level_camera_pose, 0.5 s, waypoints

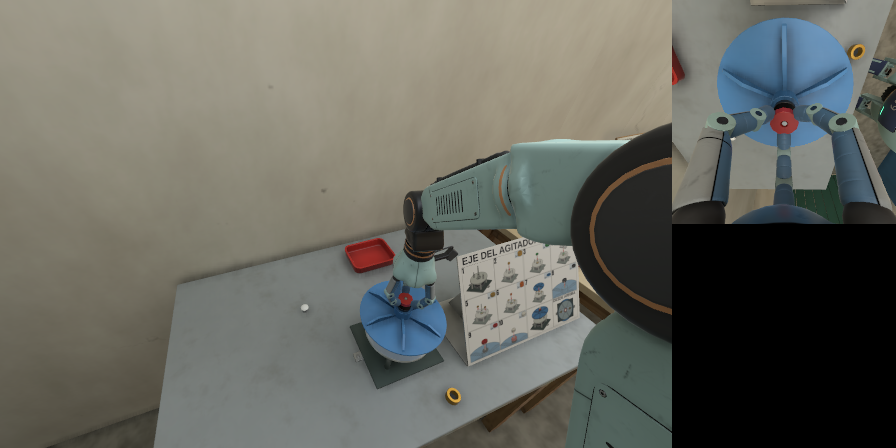R 165 515 384, 0 100 1, -19 1 -98, 26, tips 0 -21 146, 18 10 146, -19 11 147. Base. Camera 721, 0 61 79, 100 0 0
R541629346500600501481501402026t500500500i500500500m500500500 B500500500

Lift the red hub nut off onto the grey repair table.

R540620345500600501479501402012t500513494i481492491m520488489
